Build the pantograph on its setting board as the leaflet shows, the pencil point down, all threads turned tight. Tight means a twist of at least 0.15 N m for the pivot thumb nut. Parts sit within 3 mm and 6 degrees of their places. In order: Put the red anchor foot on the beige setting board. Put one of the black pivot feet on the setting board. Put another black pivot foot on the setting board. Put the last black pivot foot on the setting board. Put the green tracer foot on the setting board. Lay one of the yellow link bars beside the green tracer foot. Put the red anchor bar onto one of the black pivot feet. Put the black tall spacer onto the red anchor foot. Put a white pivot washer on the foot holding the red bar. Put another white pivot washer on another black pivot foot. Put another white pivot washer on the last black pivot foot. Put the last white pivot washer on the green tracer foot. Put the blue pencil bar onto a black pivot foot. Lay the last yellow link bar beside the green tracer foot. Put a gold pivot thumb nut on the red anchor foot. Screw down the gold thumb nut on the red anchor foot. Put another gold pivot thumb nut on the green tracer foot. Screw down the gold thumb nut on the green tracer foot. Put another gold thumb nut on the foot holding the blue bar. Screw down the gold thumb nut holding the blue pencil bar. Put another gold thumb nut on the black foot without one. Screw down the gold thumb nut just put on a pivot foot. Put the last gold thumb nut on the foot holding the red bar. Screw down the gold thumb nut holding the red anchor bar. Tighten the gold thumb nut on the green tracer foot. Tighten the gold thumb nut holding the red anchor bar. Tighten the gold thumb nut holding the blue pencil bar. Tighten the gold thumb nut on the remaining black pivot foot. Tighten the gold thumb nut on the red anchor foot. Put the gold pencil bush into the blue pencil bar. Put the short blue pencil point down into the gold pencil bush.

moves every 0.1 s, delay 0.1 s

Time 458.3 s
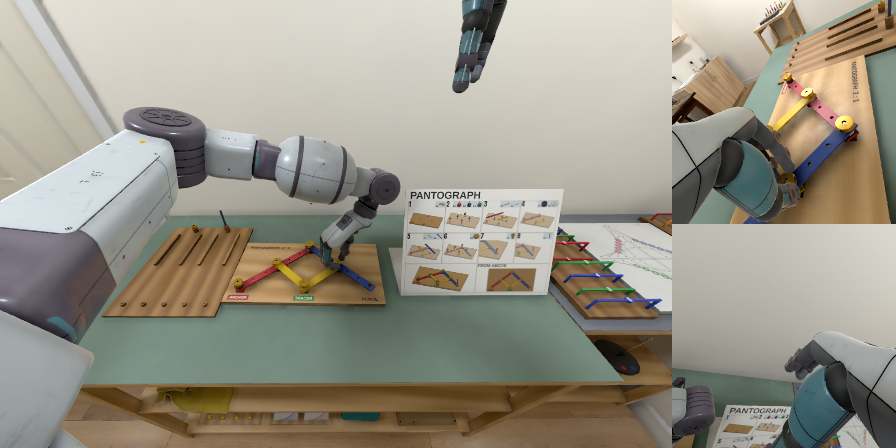C539 R552509359500600500545500589119t521486652i530630654m506630655e626498272 L500626364503600500582498557014t528459653i534422655m508427653e424537351

L499502501t499500499i500499499m500498500
Lt499500500i500498500m500497501
L499495501500499501500t498504500i500494500m500492501
L498483501500498501500t495508501i500494500m501489501e497489499
L497474503500491500500t494509501i500497500m502489501e493485498
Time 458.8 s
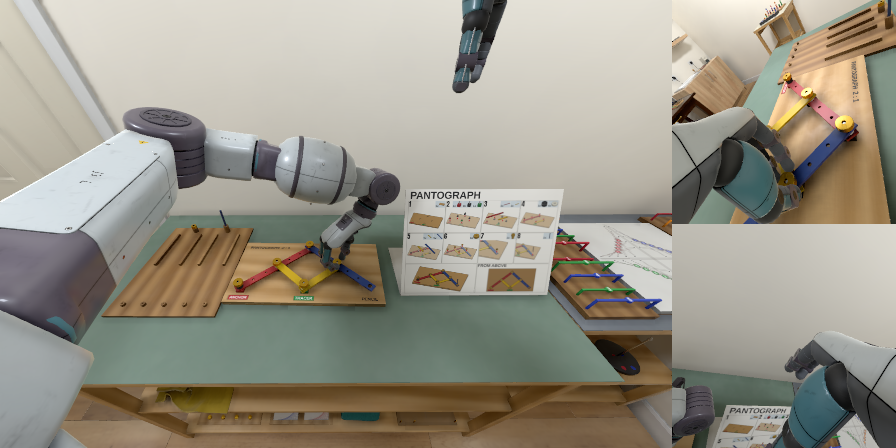C539 R552509359500600500545500589119t521486652i530630654m506630655e626498272 L500625364502600499582499557022t527462652i534417655m508422654e424536351

L494473505500479500500t496505501m501496501e487489497
L491481507499469501500i500501500e482496496
L489489509499463501500e477502495
L489495511499461500500t499499500e474504494
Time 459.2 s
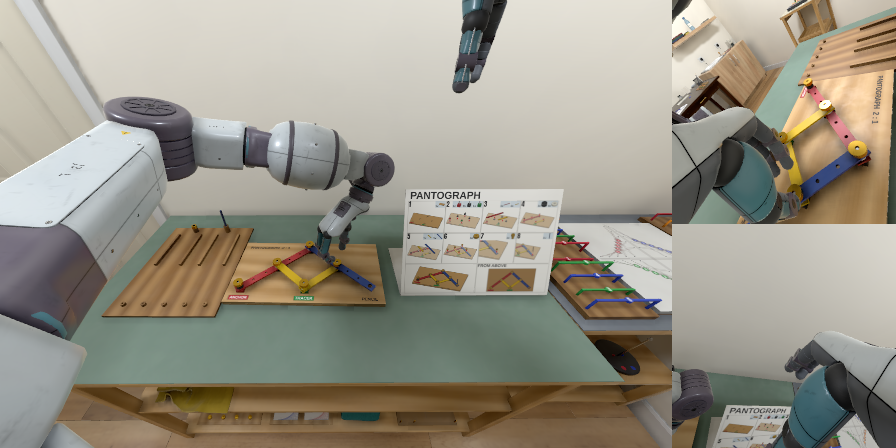C539 R552509359500600500545500589119t521486652i530630654m506630655e626498273 L498616367501600500561499579032t522468653i534416655m509416655e417533350

L488500511499460500500e472505493
L488500510499460500500t499500500e468506491
L488500509499460500500e467506490
L488501509500460500500e463505487
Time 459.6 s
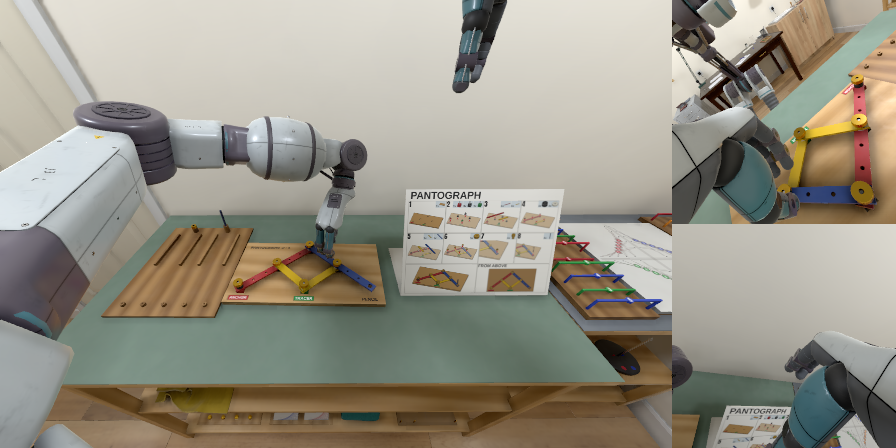C539 R552509359500600500545500589119t521486652i530630654m506630655e626498272 L493615370501600500511500599031t521468653i534416655m509416655e406535346

L488501510500460500500e462503485
L488501510499460500500e462503484
L488501510499460500500e461502482
L488501510500460500500e460501480
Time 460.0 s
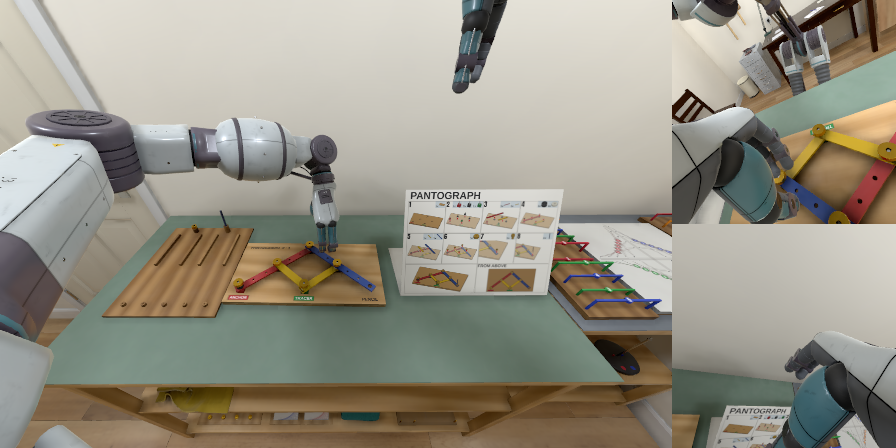C539 R552509359500600500545500589119t521486652i530630654m506630655e626498272 L489615374500600499457501590032t521468653i534416655m509416655e392536341

L488500510500460499500e460500478
L488500510500460499500e460500476
L488500510500460499500e462498475
L488501509500460500500e463497474
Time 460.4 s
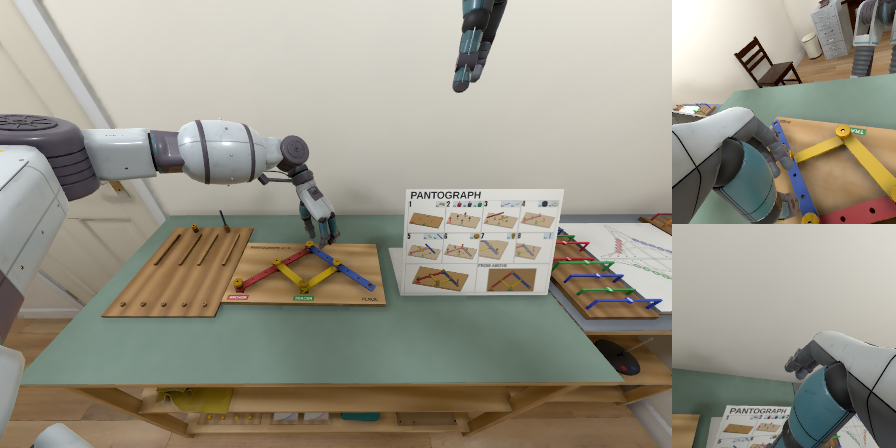C539 R552509359500600500545500589119t521486652i530630654m506630655e626498272 L484615378500600498416501555032t521468653i534416655m509416655e377535332

L489501509500460500500e467495475
L489504509501462500500e470496476
L490505509501463500500e476494479
L490512506501469500500e482498484
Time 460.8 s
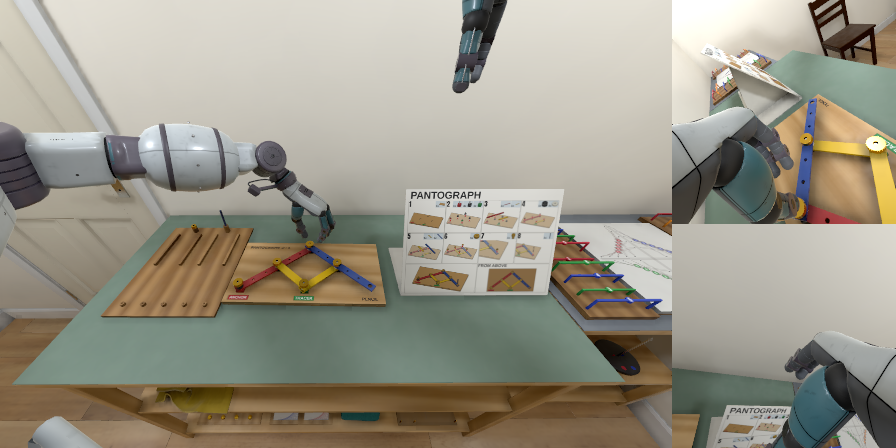C539 R552508359500600500545500589119t521486652i530630654m506630655e626498272 L480615382500600498400500504032t521468653i534416655m509416655e366533323

L494515505501478499500e488498489
L496518502501488500500
L499509502501495500500
hold
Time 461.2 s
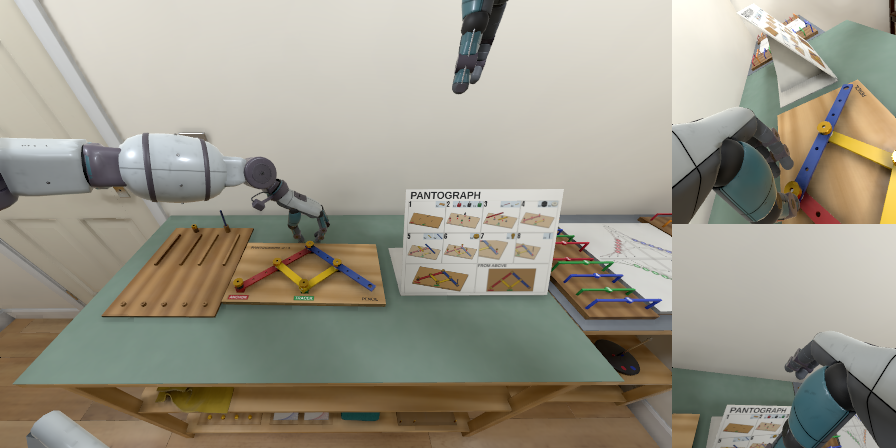C539 R552509359500600500545500589119t521486652i530630654m506630655e626498272 L477621384501600498403501476032t521468653i534416655m509416655e363533321

hold
hold
L498505500502500500500t500498500i500502500m500502500
L497510499504500500500t500497500i500501500
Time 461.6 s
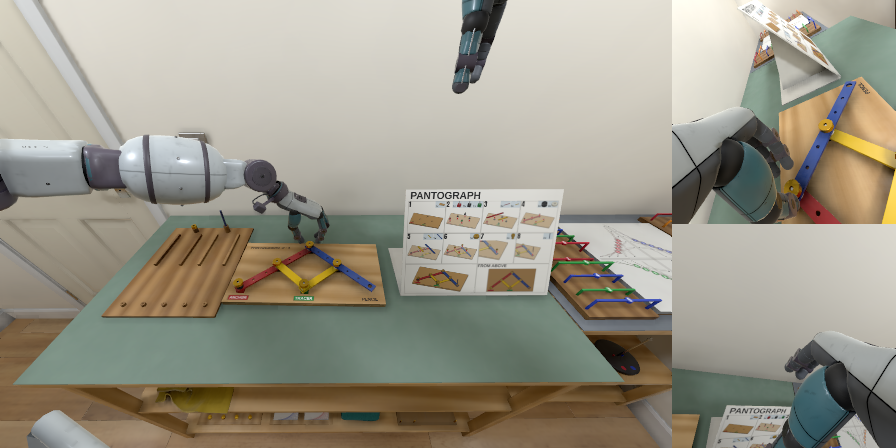C539 R552509359500600500545500589119t521486652i530630654m506630655e626498272 L477622384501600499403501476032t521468653i534416655m509416655e363533321

L497513499t501493499i499503500m500503499
L498511500t500499500i500501500m500501500
hold
L500502500
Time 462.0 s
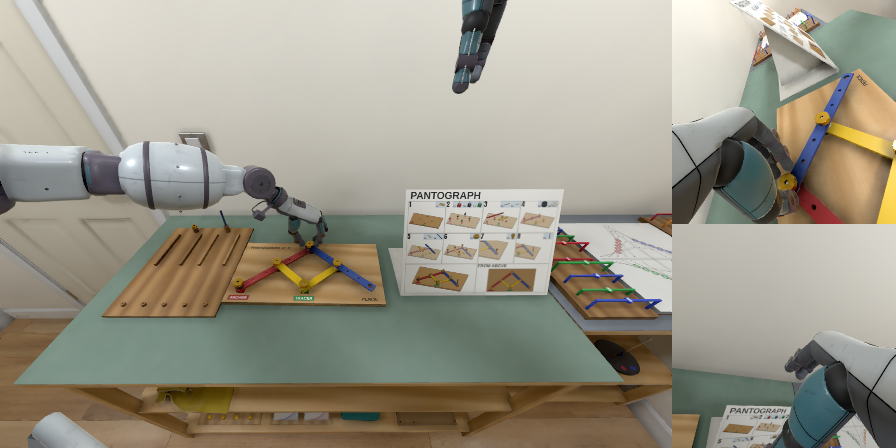C539 R552509359500600500545500589119t521486652i530630654m506630655e626498272 L476626384501600502403501476025t522464653i533418655m509418654e362535320

hold
hold
Lt500501500
Lt500497500i500503500m500504500
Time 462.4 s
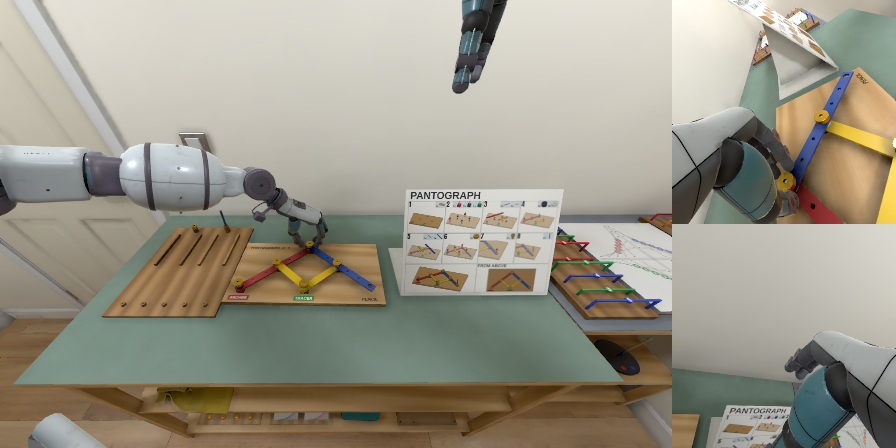C539 R552509359500600500545500589119t521486652i530630654m506630655e626498272 L476626384501600502403501476027t522465653i534418655m509418655e362535320

L500500500500501500500t500495500i500505500m500505500
Li500505500m500505500
L500500500500501500500t500495500i500505500m500501500
L500500500500501500500t500499500i500501500m500501500
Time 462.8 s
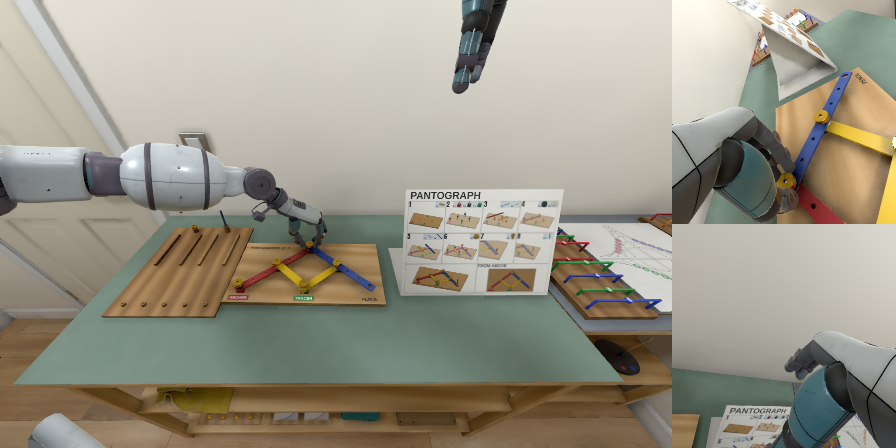C539 R552509359500600500545500589119t521486652i530630654m506630655e626498272 L476626384501600502403501477019t522461654i534422655m509422655e362535320

L500500500500502500500t501490497i499505498m500505498
L500501500500507500500t502481494i498509497m500510496
L500501500500516501500t502475490i498513495m499513494
L500501500500524501500t502476492e512505511
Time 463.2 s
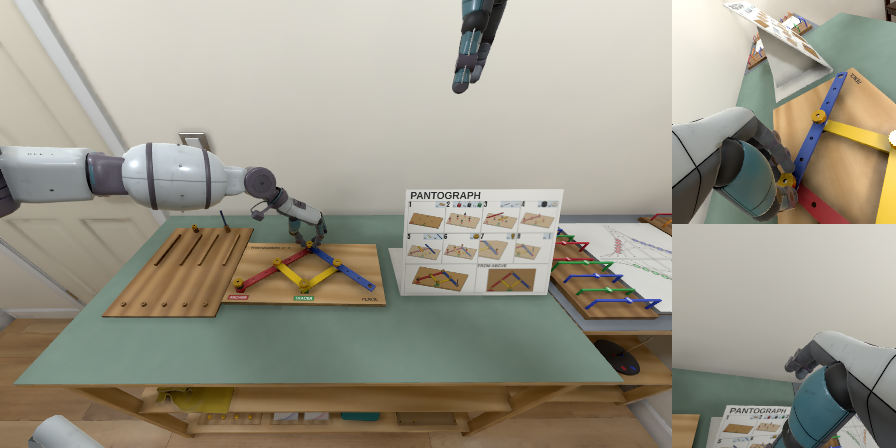C539 R552509359500600500545500589119t521486652i530630654m506630655e626498272 L476626384501600503401501487016t522459653i534422655m509424654e363536321

L501501501500528500500t502476492i498514496m499512495
L501501501500528500500t501477492
L501501500500527501500
L501501500500527501500e521503517
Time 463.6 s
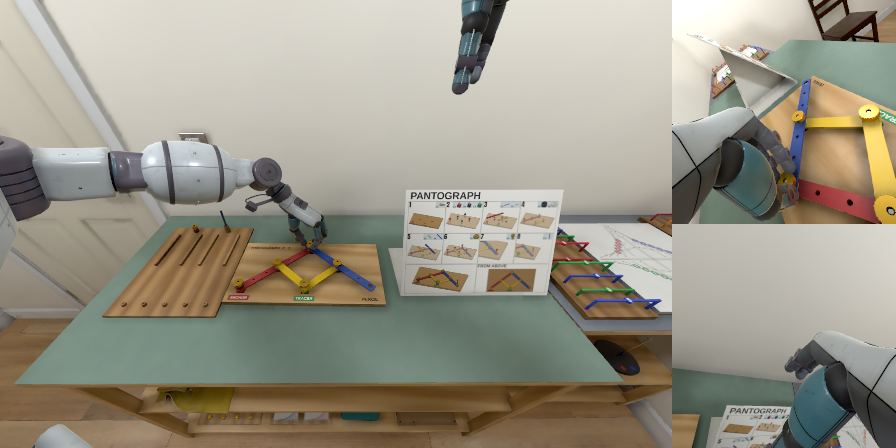C539 R552509359500600500545500589119t521486652i530630654m506630655e626498272 L476627384501600503403500525013t524458653i534423655m508426654e369539326

L501501501500528501500
L501501501500528501500
L502501500500528501500e526502518
L502501500500527501500
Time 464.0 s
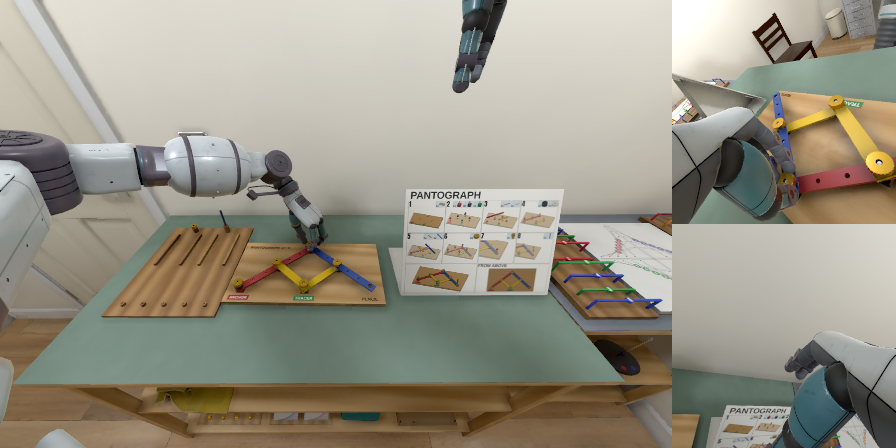C539 R552509359500600500545500589119t521486652i530630654m506630655e626498272 L476626384502600503420500559013t524458653i534424655m508426654e378540333

L501501500500527502500t498477491m501509496
L501502500500522502500
hold
hold
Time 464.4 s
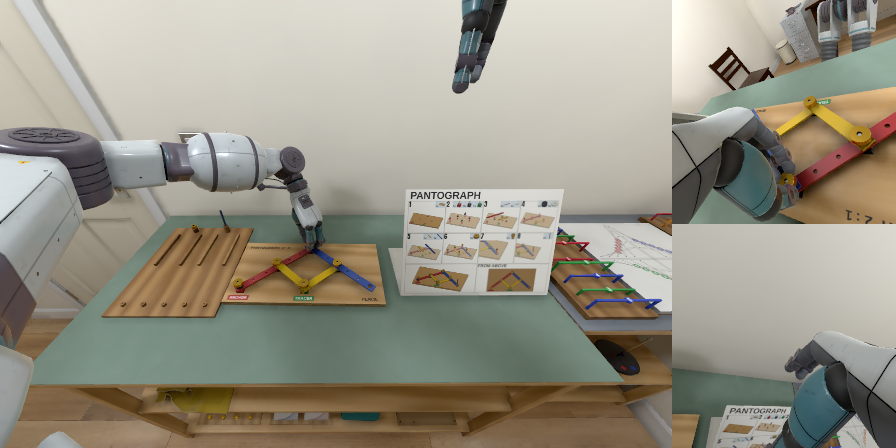C539 R552509359500600500545500589119t521486652i530630654m506630655e626498272 L477626385501600503440499580013t524458653i534423655m509426654e385540337

Lt497477492i497514495
hold
L500502500500502500500
L500502500500511500500e512497507
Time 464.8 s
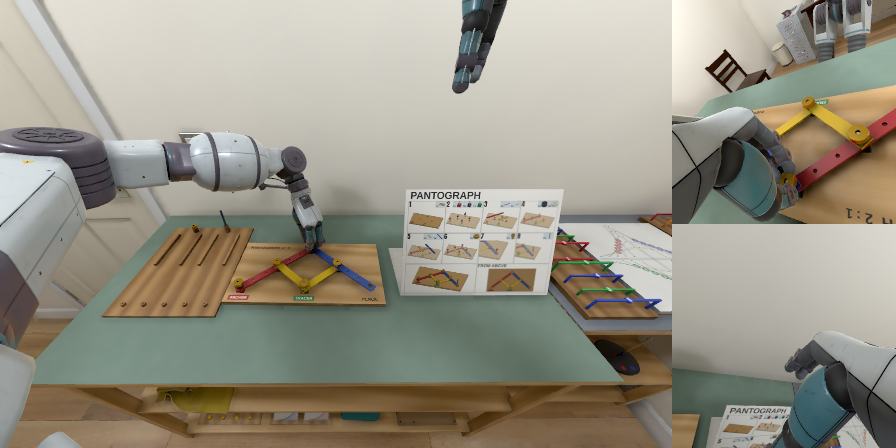C539 R552509359500600500545500589119t521486652i530630654m506630655e626498272 L477626385501600503440499580013t523458653i534424655m509426654e385541338

L501502500500521501500
L501501500500527501500
L501501500500528501500
L501502500500528501500e524499511
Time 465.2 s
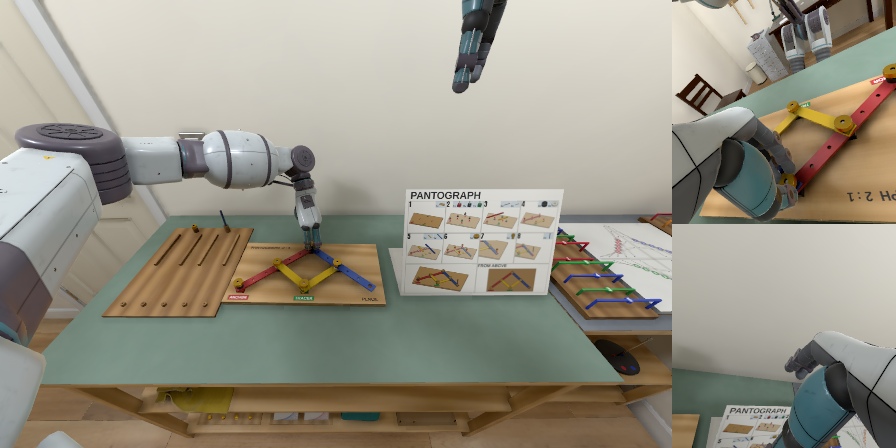C539 R552509359500600500545500589119t521486652i530630654m506630655e626498272 L477626385503600502469499595013t523458653i534423655m509426654e393540341

L501502500500528501500
L501502500501529502500e524495510
L501502500501529502500t497478492m500508497
L501502500501529502500
